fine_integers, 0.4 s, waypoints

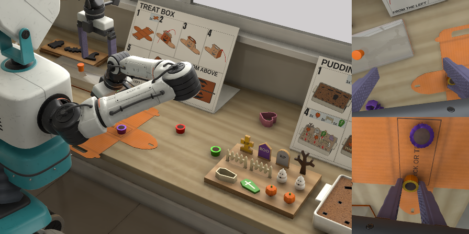R 327 -41 25, 2 41 -91, -100 5 0, 30. L 433 81 145, 0 0 -100, 0 -100 0, 128. Base. Camera -741 -1285 1111, 63 54 -56, 65 -76 0
32727,-4103,2521,-19397,20345,4122,2964,43344,8091,14455,31412,31,3,12800,0,0,0

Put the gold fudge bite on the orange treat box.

32747,-4070,2283,-19388,20335,4096,4764,43338,8064,14487,31409,25,13,12800,-5,3,0
